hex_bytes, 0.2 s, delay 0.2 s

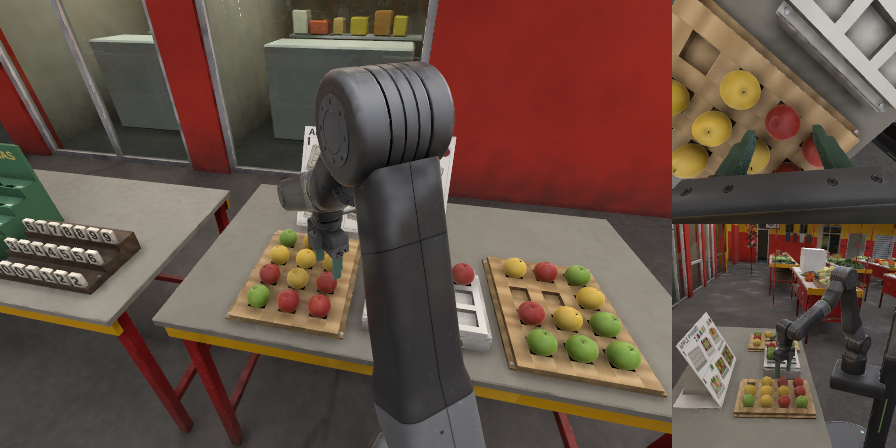R -18 548 579, 1 100 0, 55 -1 -83, 67. Base. Camera 626, 0 59 81, 100 0 0

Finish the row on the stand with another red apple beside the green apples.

8018047FF800800800644800800800
